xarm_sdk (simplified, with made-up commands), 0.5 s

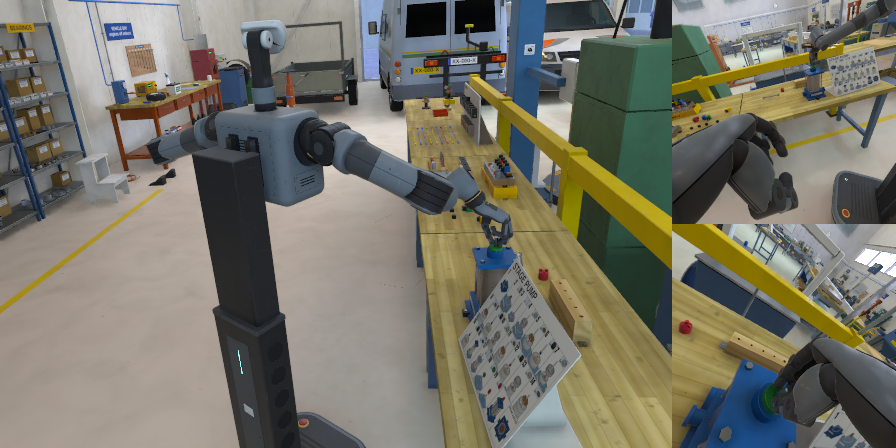R 481 -504 271, 1 -3 -100, 34 -94 4, 8, tips 17 34 123, 25 59 124, 6 58 124, -13 40 65. L 332 380 394, -33 -28 -90, -64 77 0, 10, tips 18 -28 108, 26 -65 109, 6 -44 74, -13 -40 67. Base. Camera -864 -1082 933, 68 63 -38, 66 -75 -7
right.set_servo_cartesian([480.7, -503.5, 271.0, 177.9, 0.1, 20.1])
right.set_gripper_position(72)
right.move_thumb(16.5, 34.0, 122.7)
right.move_index(24.6, 58.9, 124.3)
right.move_middle(5.6, 58.3, 124.2)
right.move_ring(-13.2, 40.4, 65.1)
left.set_servo_cartesian([332.1, 379.5, 393.7, 180.0, -25.5, -139.9])
left.set_gripper_position(90)
left.move_thumb(17.7, -27.6, 108.0)
left.move_index(25.6, -64.9, 109.0)
left.move_middle(5.6, -43.6, 74.4)
left.move_ring(-13.1, -40.5, 66.5)
base.move(0.0, 0.0, 0.0)

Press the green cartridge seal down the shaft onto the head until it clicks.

right.set_servo_cartesian([480.5, -502.9, 273.0, 177.8, 0.1, 20.1])
right.set_gripper_position(270)
right.move_thumb(16.2, 20.3, 123.0)
right.move_index(25.8, 73.4, 124.3)
right.move_middle(5.6, 72.9, 124.2)
right.move_ring(-13.2, 40.4, 65.2)
left.set_servo_cartesian([331.3, 380.5, 393.5, 180.1, -25.5, -139.9])
left.move_thumb(18.0, -27.5, 108.0)
left.move_index(26.1, -65.0, 109.0)
left.move_middle(5.6, -43.7, 74.4)
left.move_ring(-13.2, -40.4, 66.1)
